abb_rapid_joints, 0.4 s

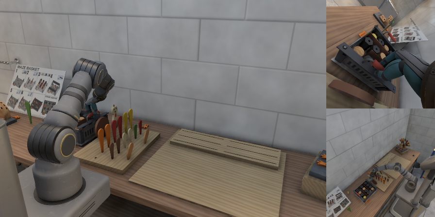R joints -5 49 21 72 22 45 -81, 549 263 121, 6 -2 -100, 12 99 -2, 0, tips 13 34 103, 18 44 104, 4 41 103. Torso joints 582. Base. Camera -414 -556 657, 84 38 -38, 42 -91 1
MoveAbsJ [-5.5,49.5,20.9,71.6,22.4,44.5,-81.1], vmax, fine, tool0;
g_MoveTo 0.0;
Set_thumb [13.0,34.0,102.8];
Set_index [17.9,43.5,104.5];
Set_middle [4.2,41.1,103.4];
Set_torso [581.7];
Set_base [0.0,0.0,0.0];

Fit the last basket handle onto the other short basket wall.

MoveAbsJ [-6.0,50.3,20.6,71.9,22.0,43.1,-81.3], vmax, fine, tool0;
Set_thumb [14.0,39.0,101.3];
Set_index [17.1,38.7,102.3];
Set_middle [4.2,39.5,102.5];
Set_base [0.0,-0.2,0.0];
